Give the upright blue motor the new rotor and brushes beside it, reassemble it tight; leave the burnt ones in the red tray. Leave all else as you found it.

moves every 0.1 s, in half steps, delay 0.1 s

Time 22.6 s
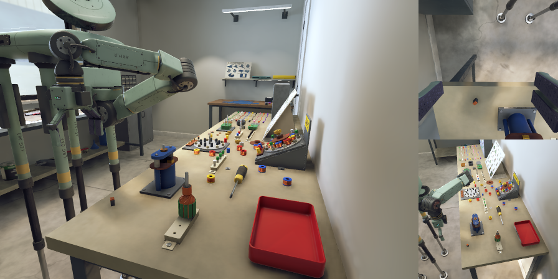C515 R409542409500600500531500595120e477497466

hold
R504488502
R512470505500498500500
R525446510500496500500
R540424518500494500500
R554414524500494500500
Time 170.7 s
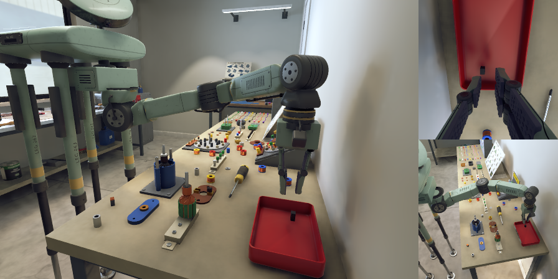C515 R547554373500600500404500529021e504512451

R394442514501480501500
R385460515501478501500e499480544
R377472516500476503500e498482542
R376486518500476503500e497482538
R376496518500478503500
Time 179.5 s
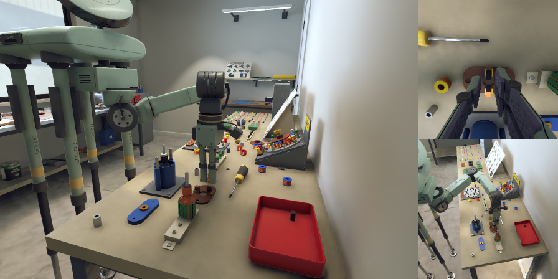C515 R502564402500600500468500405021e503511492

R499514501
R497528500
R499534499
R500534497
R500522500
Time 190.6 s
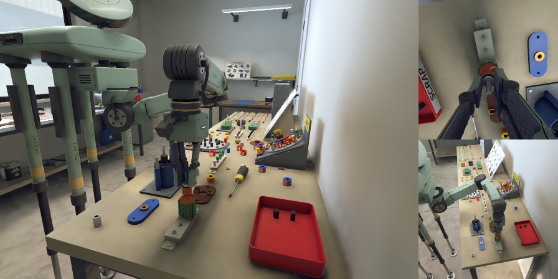C515 R489553372500600500412500548017e505510459

hold
hold
R499498499
R500488500
R500474500
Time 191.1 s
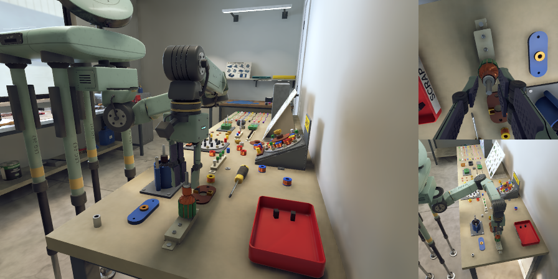C515 R489553372500600500412500548030e505510459

R500460500
R498452504500498500505
R487448525500486500500
R475450550500472500500
R462458577500458500500e494472565
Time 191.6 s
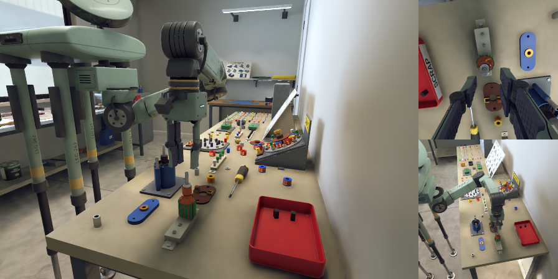C515 R487541376500600500409500541035e503505460

R454470595501448501500
R449482605501442501500
R445492609501440501500
R445504606501442501500
R451516595501446501500
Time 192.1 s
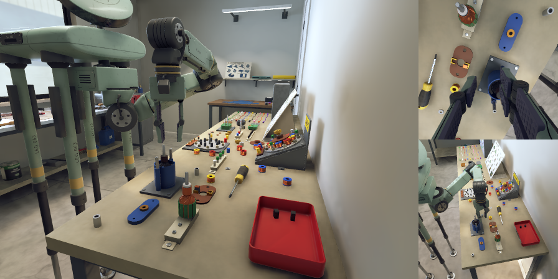C515 R474535403501600499400501491035e500497484

R467526568501462501500
R481528542501478501500
R492520518503490503500
hold
hold
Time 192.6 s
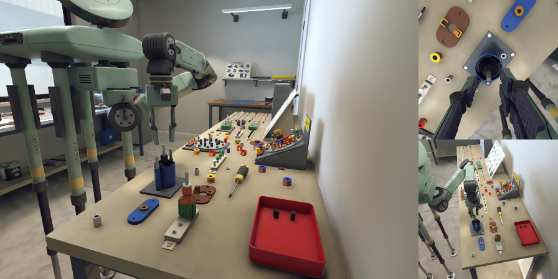C515 R468541416500600500406500467035e494496501

hold
R500514500
R500530500
R500542500
R500548500
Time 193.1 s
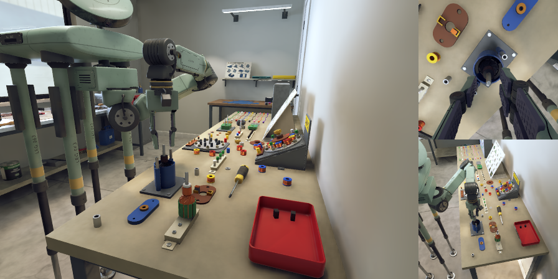C515 R468545416500600501406500467035e495497501

R500548500
R500540500
R500524500
R500510500499500499477
hold
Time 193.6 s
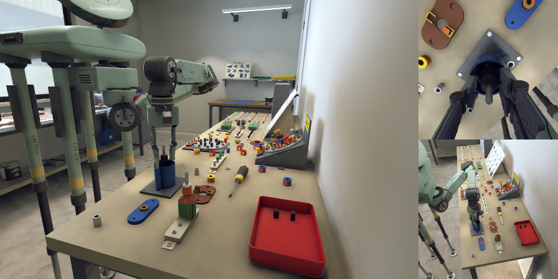C515 R468555416500600500406500467035e497501501

hold
hold
hold
hold
hold
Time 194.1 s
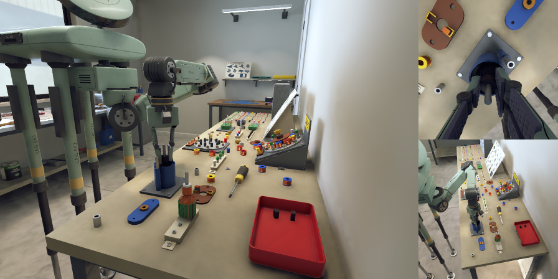C515 R468555416500600500406500467021e497501501

hold
R500498500
R500484500
R500466500
R500448500
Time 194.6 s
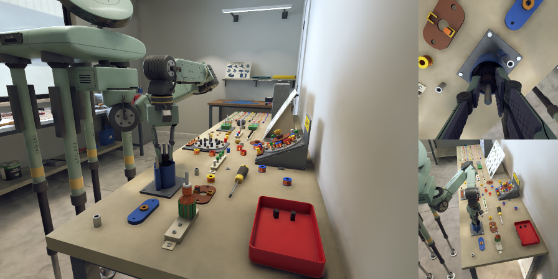C515 R468553416501600500406500467021e496500501

R500436500
R500432500
R503436497501496501500
R518448484507482505500
R537462469512462508500e508484452
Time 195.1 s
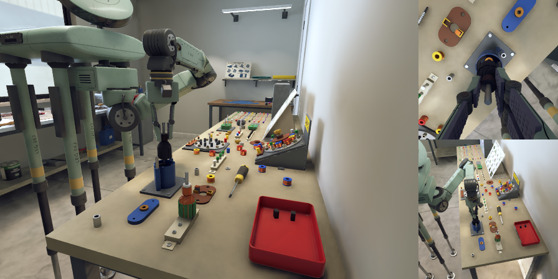C515 R469537416499600501407500464021e494494501

R556480455518444511500e519496434
R569492445521432514500e516494429
R572500443519428518500e522512432
R575504440516426521500e523522436
R577510439513424523500
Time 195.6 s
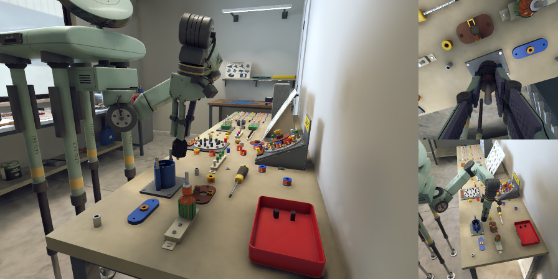C515 R485533402480597513442499419021e498493484

R575510437511424525500
R572512440507426526500
R574514439503424527500
R574516439497426527500
R575518437492426526500
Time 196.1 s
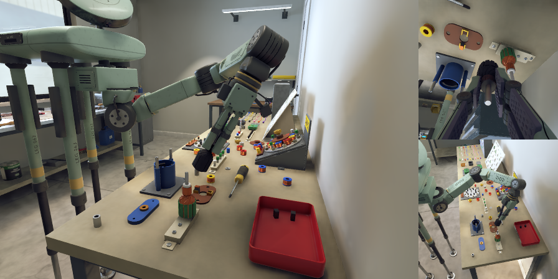C515 R506537385451587496510501400021e502499470

R577520436489424526500
R578522435486424523500
R578524435482424522500
R578528437479424522500
R578534437476424519500
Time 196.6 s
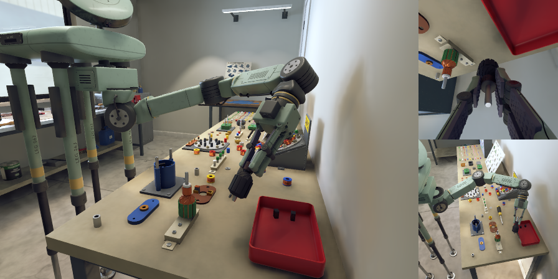C515 R527543367452572450572500431021e506510471

R574538441475430514500
R556540458480448507500
R531534477487470504500
R513520491493484501500
hold
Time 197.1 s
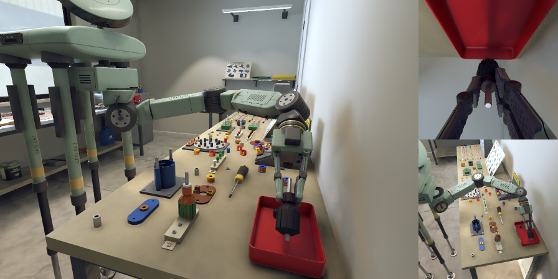C515 R541554355477558422596500472021e507519479

R500496500497500500500
hold
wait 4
R499496501
hold
hold
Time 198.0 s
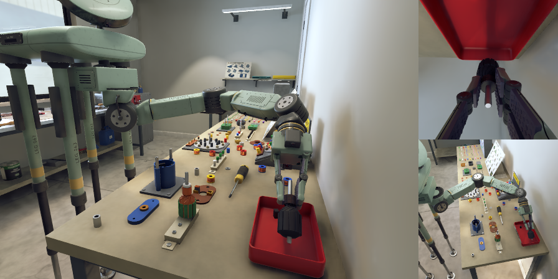C515 R542554355478558421596500473021e507520480

hold
R500512506499502501500
R499526511499504501500
R501536510
R500538506
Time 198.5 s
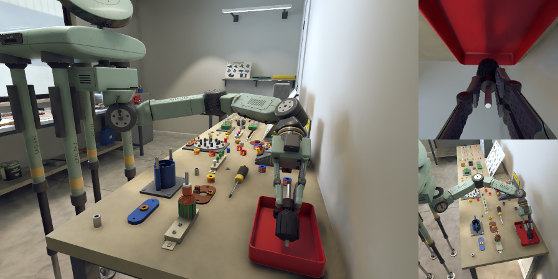C515 R541558356476557422596500471021e508522481

R500526503
R500514503
R501514507
R502522511
R505526514
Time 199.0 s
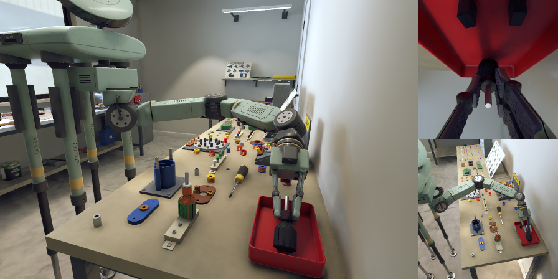C515 R542565357476557422596500471021e508526482

R505534514501500499523
R503528506
R500512500
hold
hold
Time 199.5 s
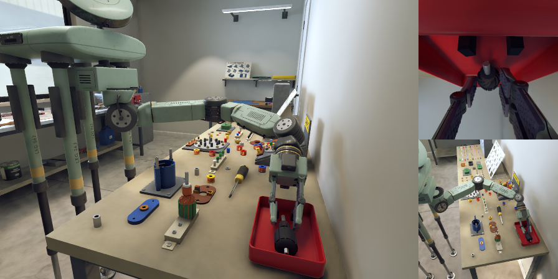C515 R542570360476557421596500471038e508529484

hold
hold
hold
R500496500
R500472500
R497446500501504501491
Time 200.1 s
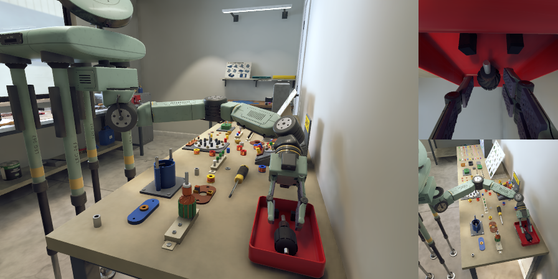C515 R542569360476557422596500471044e508528484

R484438503507522499500
R470446506513540494500
R457456509518556490500
R448460512520570487500
R447466513521574484500
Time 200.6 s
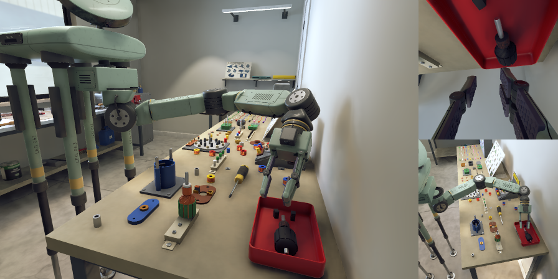C515 R535554362456567440581499441035e508520474

R448472512518572481500
R448474512514572479500
R447476513511574476500
R448478514510574475500
R451480515507574475500
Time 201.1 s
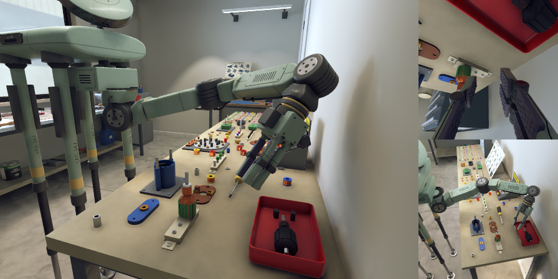C515 R521547365446582485526499403035e503512448

R451480512501574475500
R453482510498572474500
R453484510496572474500
R453486510493570477500
R456486510487570480500
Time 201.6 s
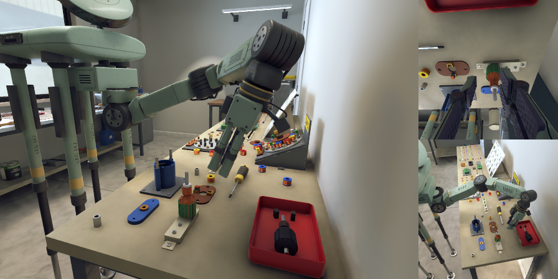C515 R508542368469594515458500409035e498502443

R454488509485572481500
R453490508482572484500
R453494508479570486500
R456500508479568489500
R457508506479564492500
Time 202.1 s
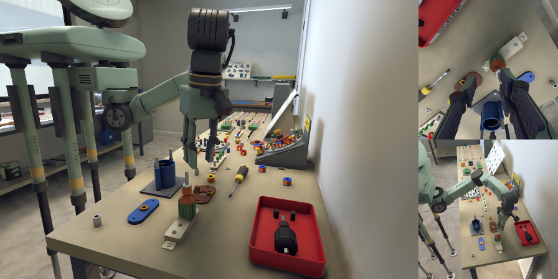C515 R495539371495599510410500456035e498496452

R466518504483548496500
R479524503489530499500
R491516502496514501500
R499506501
hold
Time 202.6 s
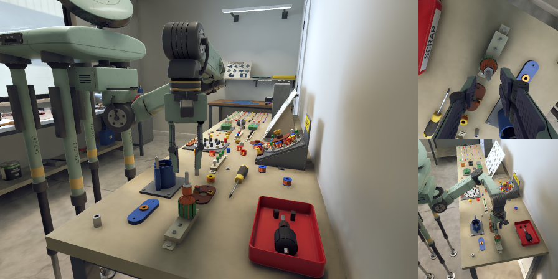C515 R489543372500600500401500488035e501499460

R500500500500500500500
R500502500
R500514500
R500530500
R500544500
R500548500
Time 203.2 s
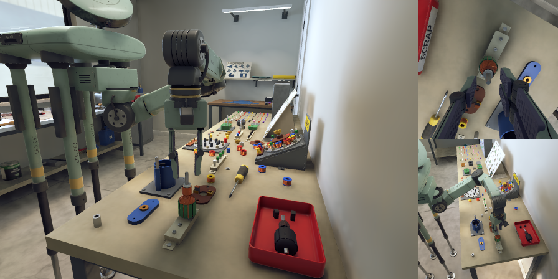C515 R489548372500600500401500488035e502500460

R500546500
R500540500
R500524500
R500510500
hold
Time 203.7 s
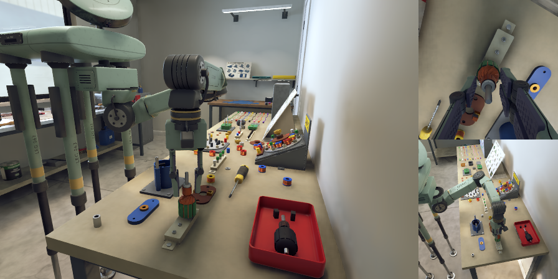C515 R489558372500600500401500488035e503505461

hold
R500500500500500500477
hold
hold
hold
hold
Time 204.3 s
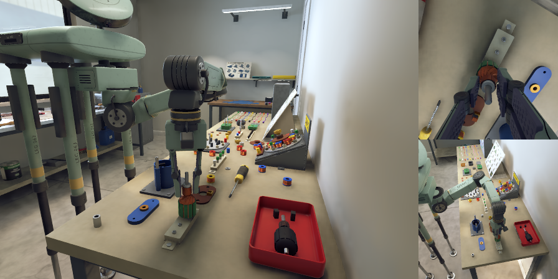C515 R489558372500600500401500488022e503505461

hold
hold
hold
R500496500
R500480500
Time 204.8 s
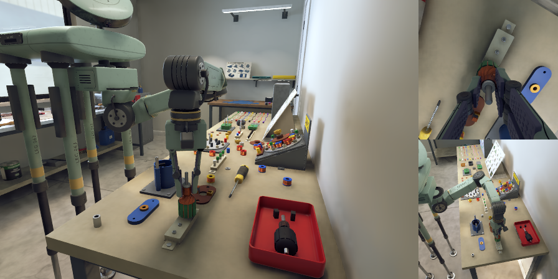C515 R489558372500600500401500488021e503505461

R499460501
R492442512500504500500
R486430526500510500500
R476428551500518500500
R465432572500524500500
